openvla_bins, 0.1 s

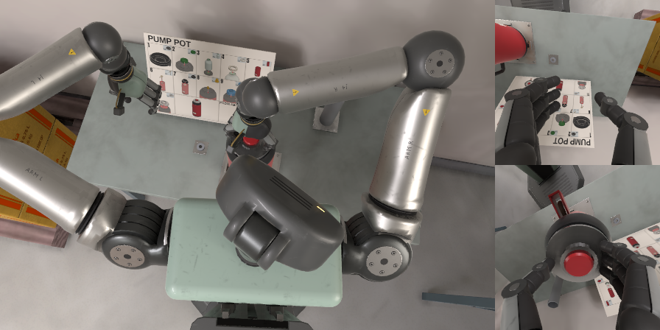R 11 -71 953, -1 28 96, -86 -49 14, 73, tips 0 -45 144, 23 42 146, 0 45 146, -23 43 146. L -293 -175 987, 1 28 96, -98 -17 6, 54, tips 0 37 145, 23 -35 147, 0 -35 147, -23 -35 147. Base. Camera 1225, 0 -30 -95

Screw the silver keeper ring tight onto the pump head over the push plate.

128 128 128 128 128 128 156 128 128 128 128 128 128 128 127 128 128 128 128 128 128 128 128 128 128 109 128 128 128 128 128 128 128 128 128 128 128 128 128 128 128
